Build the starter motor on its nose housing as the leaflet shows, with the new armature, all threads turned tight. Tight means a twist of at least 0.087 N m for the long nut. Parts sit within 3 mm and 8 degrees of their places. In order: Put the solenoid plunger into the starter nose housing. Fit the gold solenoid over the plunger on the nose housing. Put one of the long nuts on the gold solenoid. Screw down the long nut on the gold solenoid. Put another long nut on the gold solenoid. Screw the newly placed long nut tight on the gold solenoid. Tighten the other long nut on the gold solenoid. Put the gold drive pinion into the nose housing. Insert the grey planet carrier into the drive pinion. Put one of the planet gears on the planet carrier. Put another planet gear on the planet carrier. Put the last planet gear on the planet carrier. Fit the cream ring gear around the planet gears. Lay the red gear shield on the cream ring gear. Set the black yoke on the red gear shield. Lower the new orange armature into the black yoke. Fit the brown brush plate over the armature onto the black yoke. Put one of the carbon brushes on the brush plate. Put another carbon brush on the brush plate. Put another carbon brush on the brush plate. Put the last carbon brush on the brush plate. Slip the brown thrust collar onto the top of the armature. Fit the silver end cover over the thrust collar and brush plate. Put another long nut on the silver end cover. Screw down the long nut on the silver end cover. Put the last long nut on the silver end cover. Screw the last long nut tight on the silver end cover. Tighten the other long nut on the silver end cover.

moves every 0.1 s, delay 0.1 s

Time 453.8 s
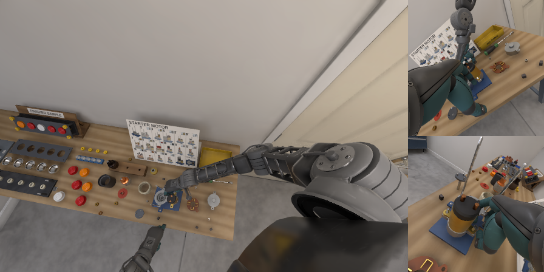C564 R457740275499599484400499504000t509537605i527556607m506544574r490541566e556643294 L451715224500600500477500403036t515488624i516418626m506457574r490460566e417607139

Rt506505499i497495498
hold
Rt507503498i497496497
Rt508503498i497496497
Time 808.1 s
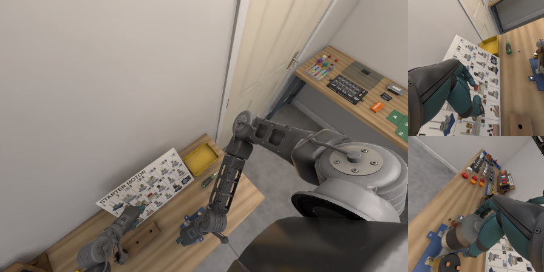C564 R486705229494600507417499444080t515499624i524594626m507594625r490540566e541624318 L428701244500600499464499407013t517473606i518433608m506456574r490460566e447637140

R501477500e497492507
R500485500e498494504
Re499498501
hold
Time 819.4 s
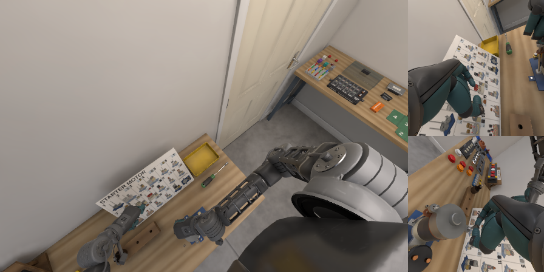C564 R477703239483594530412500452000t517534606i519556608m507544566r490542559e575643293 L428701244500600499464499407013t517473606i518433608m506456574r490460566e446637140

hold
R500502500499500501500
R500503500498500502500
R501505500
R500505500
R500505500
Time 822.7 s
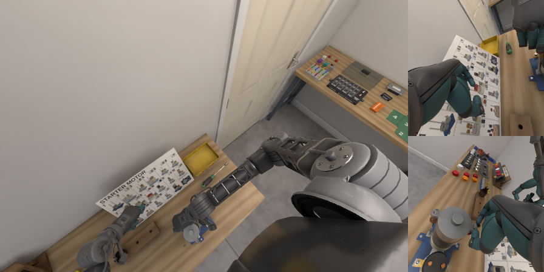C564 R478708238502600494412500452007t517531606i518563608m506543574r490540566e570639303 L428701244500600499464499407013t517473606i518433608m506456574r490460566e446637140

hold
hold
Rt500505500i500495500
hold
Ri501494500
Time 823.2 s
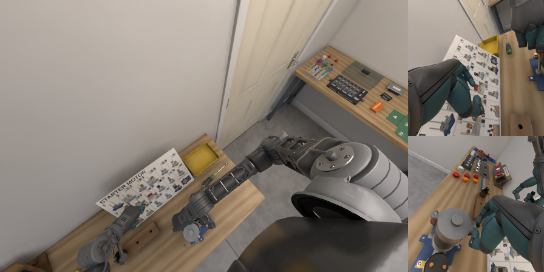C564 R478708238503600494412500452003t517534606i518561608m506543574r490540566e569639303 L428701244500600499464499407013t517473606i518433608m506456574r490460566e446637140

Ri501494499
Rt500497500i500499499
Rt500500499i500497498m500500499r500500499
Rt501503497i501495496m500500497r500500497
Rt501504497i501494496
Rt500504498i501493497m500500497r500500497
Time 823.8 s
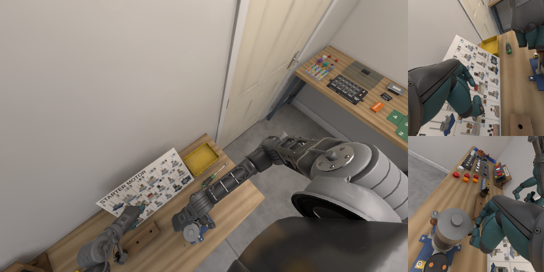C564 R478708238503600494412500452000t518536605i519557607m506543571r490540563e569639303 L428701244500600499464499407013t517473606i518433608m506456574r490460566e446637140

Rt500504499m500500497r500500497
Rm500500497
Rt501505498m500500497r500500497
Rm500500497
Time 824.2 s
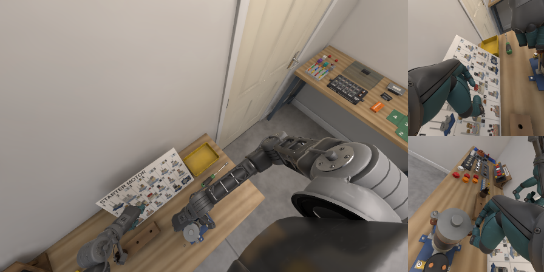C564 R478708238503600494412500452000t517536605i519556608m506543568r490540560e569639303 L428701244500600499464499407013t517473606i518433608m506456574r490460566e446637140

Rm500500497r500501497
Rm500500497
hold
Rm500501498r500501499
hold
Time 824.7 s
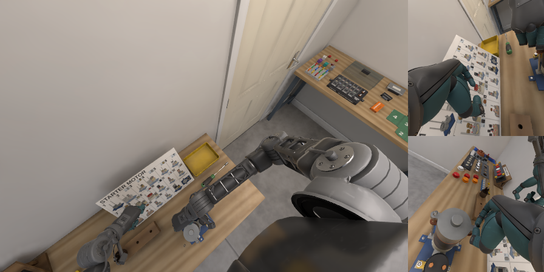C564 R478708238503600494412500452000t518536605i519556608m506544563r490542556e569639303 L428701244500600499464499407013t517473606i518433608m506456574r490460566e446637140

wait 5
Rt501503498i501498498m500500501r500500501
Rt500498500i500504500m500500502r500499502
Rt499497500i501504500m500500503r500499503
Rt496498500i504502500m500500503
Rt492500500i507499500r500500502
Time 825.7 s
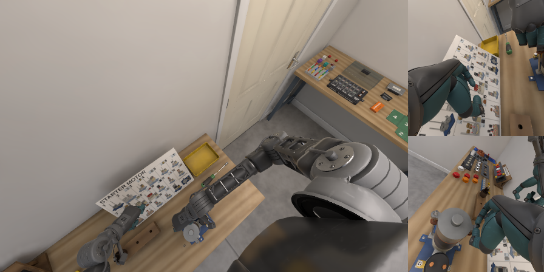C564 R478708238503600494412500452004t516534605i520560608m506544566r490541559e569639303 L428701244500600499464499407013t517473606i518433608m506456574r490460566e446637140

Rt491502500i508497500m500500502
Rt494503500i505496500r500500502
Rt499505499i500495499
Rt504507499i496492498m500500501
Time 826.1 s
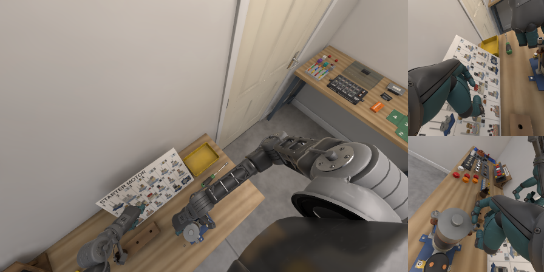C564 R478708238503600494412500452000t508537605i527556608m506544568r490541561e569639303 L428701244500600499464499407013t517473606i518433608m506456574r490460566e446637140

Rt507508498i495491497
Rt506505499i496494497
Rt506505498m500500501r500500501
Rt506505497
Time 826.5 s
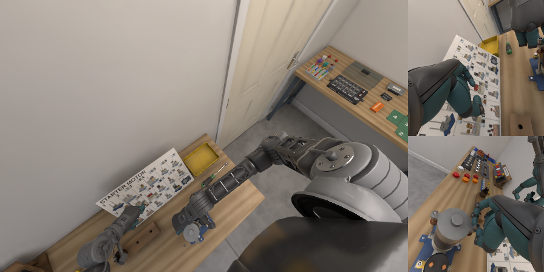C564 R478708238503600494412500452000t510539606i525554609m506544569r490541562e569639303 L428701244500600499464499407013t517473606i518433608m506456574r490460566e446637140

Rt507505497i496494496
hold
Rt507506496i496494495
Rt507506496
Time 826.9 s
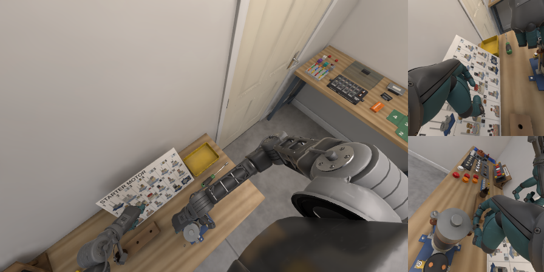C564 R478708238503600494412500452000t514537606i522556609m506544569r490541562e569639303 L428701244500600499464499407013t517473606i518433608m506456574r490460566e446637140

Rt506507496i498493496
Rt505507496
Rt502498500i499501500
Rt502497499i499504500
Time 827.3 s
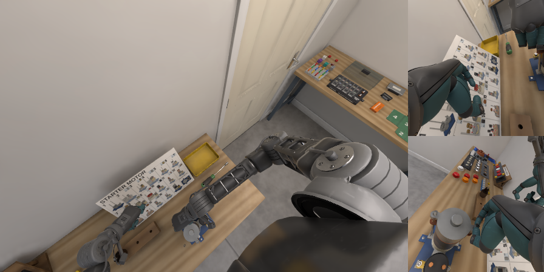C564 R478708238503600494412499452000t518536606i519557609m506544569r490541562e569639303 L428701244500600499464499407013t517473606i518433608m506456574r490460566e446637140

Ri499504499
Rt498499499i502503499
Rt493500500i506500500m500500501
Rt490501500i509497500
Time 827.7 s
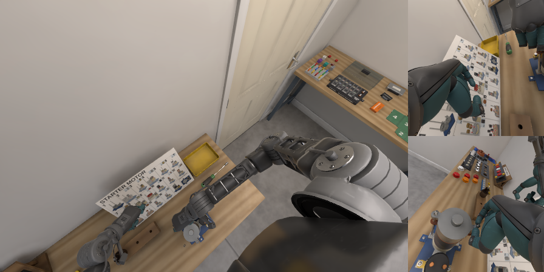C564 R478708238503600494412500452004t516534605i521561608m506544569r490541562e569639303 L428701244500600499464499407013t517473606i518433608m506456574r490460566e446637140

Rt491502501
Rt496504500i502495499
Rt502506499i497493498
Rt506509498i495491498
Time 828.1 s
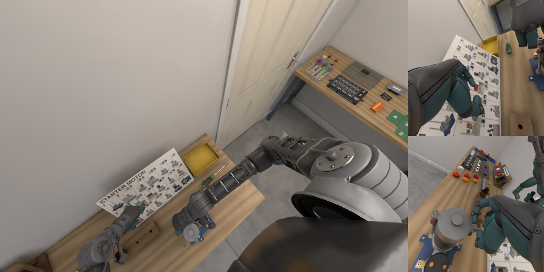C564 R478708238503600494412500452000t509538605i526555607m506544570r490541562e569639303 L428701244500600499464499407013t517473606i518433608m506456574r490460566e446637140

Rt507506499i496493498
hold
Rt506505497i496494496
Rt506506496
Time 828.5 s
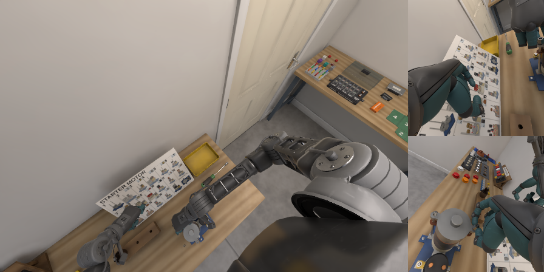C564 R478708238503600493412499452000t511538607i525555609m506544570r490541562e569639303 L428701244500600499464499407013t517473606i518433608m506456574r490460566e446637140

Rt506506496
Rt506507496i497493496
Rt506507495
hold
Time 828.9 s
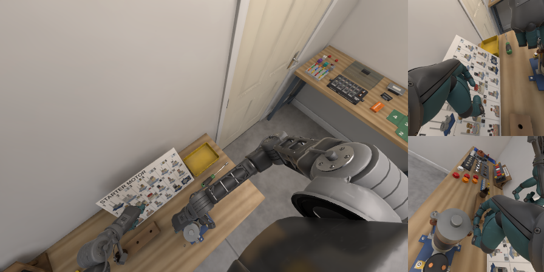C564 R478708238503600494412499452000t515537606i521556609m506544570r490541562e569639303 L428701244500600499464499407013t517473606i518433608m506456574r490460566e446637140

Rt505507496i499493496
Rt502499499i498500499
Rt502498499i498503499
Rt502497499i499505499
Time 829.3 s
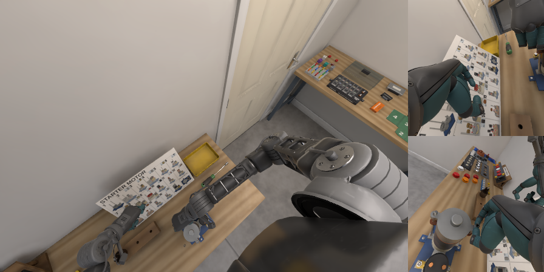C564 R478708238503600493412500452001t518535605i519558608m506544570r490541562e569639303 L428701244500600499464499407013t517473606i518433608m506456574r490460566e446637140

Rt500498500i501503500
Rt495499500i505501500
Rt491501500i508498500
Rt490503500i508496500
